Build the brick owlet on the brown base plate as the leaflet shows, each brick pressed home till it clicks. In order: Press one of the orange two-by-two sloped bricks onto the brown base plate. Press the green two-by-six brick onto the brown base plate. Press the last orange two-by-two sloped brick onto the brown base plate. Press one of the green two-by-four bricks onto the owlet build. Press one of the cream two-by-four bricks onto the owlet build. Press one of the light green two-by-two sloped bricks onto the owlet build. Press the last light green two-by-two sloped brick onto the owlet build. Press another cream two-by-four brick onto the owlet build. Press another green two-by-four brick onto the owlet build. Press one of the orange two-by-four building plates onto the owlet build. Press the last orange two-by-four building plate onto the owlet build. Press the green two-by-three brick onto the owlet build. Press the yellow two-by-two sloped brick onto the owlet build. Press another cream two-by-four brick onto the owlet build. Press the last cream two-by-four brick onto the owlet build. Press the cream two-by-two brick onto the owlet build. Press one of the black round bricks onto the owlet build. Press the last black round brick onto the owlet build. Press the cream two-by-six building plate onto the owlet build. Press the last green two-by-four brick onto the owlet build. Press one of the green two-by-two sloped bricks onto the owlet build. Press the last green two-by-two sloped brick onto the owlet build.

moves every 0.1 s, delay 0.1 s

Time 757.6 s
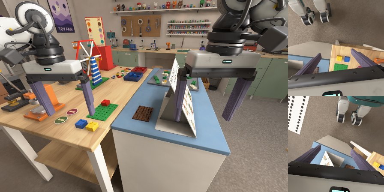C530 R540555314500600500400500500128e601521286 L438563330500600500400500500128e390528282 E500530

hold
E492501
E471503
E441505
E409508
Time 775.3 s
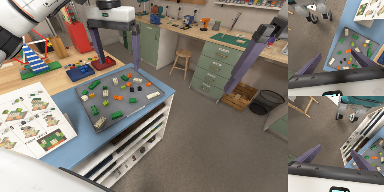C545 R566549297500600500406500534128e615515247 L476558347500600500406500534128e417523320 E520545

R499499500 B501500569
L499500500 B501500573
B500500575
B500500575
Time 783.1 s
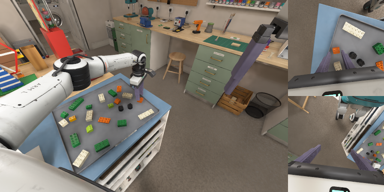C545 R567550297500600500406500534128e614516250 L492634381500600500462500408045e447551323 E520545

L501511498
L500510500
L500508500
L501505500
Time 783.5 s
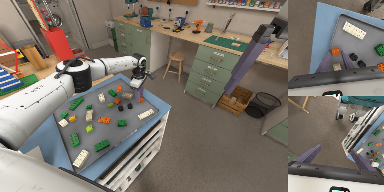C545 R567550297500600500406500534128e614516250 L493638381500600500462500408045e448553323 E520545

L500502500
hold
hold
L500501500500500500460
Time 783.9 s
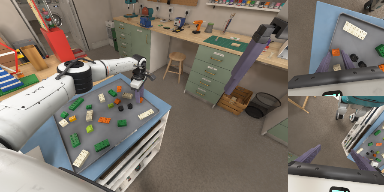C545 R567550297500600500406500534128e614516250 L493639381500600500462500408045e448553323 E520545

L500501500500500500460
L500501500500500500460
hold
L500501500499500500462
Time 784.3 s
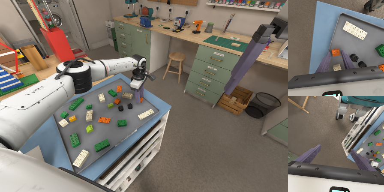C545 R567550297500600500406500534128e614516250 L493639381500600501462501408038e448553323 E520545

hold
hold
hold
hold
hold
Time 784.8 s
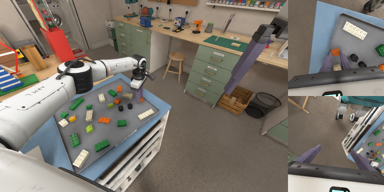C545 R567550297500600500406500534128e614516250 L493639381500600500462500408030e449553323 E520545

L500496500
L500489500
L500479500
L500475499
L500479500
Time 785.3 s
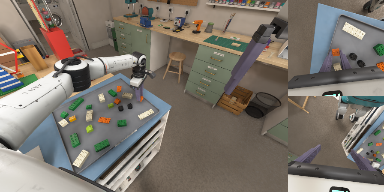C545 R567550297500600500406500534128e614516250 L493635381500600500462500408030e447551323 E520545

L500487500
L500494500
hold
hold
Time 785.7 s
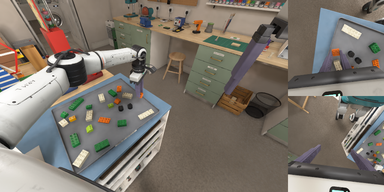C545 R567550297500600500406500534128e614516250 L493628381500600500462500408030e445547324 E520545

hold
Le500503500
Le499508499
Le498511498
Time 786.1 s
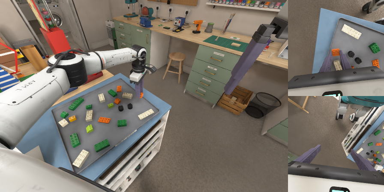C545 R567549297500600500406500534128e614515250 L493628381500600500462500408030e445548324 E520545

hold
Le500506499
hold
hold
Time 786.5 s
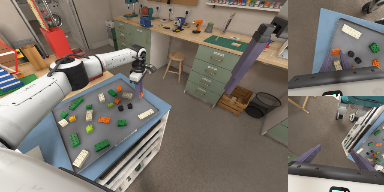C545 R567549297500600500406500534128e614515250 L493628381500600500462500408030e445551324 E520545

hold
L494500497501498500500
L487500494501495500500
L474501489500491500500
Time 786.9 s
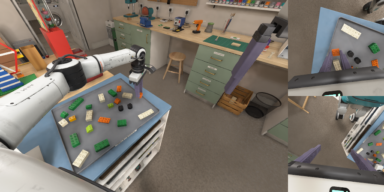C545 R566549297500600500406500534128e614515250 L491628380500600501464501407030e442552324 E520545

L464500484499487500500
L456500480499484500500
L453500477499482500500
L451501476499482500500
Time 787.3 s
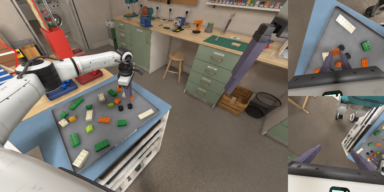C545 R567549297500600500406500534128e614515250 L477628374500600501480501402030e423552321 E520545

L450501477499481500500
L450501477499481500500
L450501477499481500500
L450501477499482500500
